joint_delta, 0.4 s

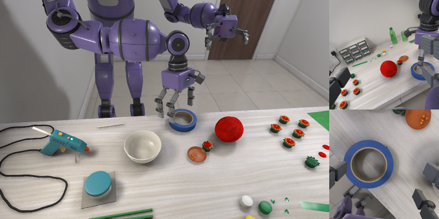R joints 85 4 -68 72 -135 84 44, 508 261 72, 22 8 -97, 62 -78 7, 128. L joints -22 21 52 122 117 -50 107, 330 471 270, 95 -27 -16, -28 -95 -11, 128. Torso joints 468. Camera 1004 114 514, -75 14 -65, 14 99 5

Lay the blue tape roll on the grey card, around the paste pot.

R478480496488486455512500 L500500501499501499499500
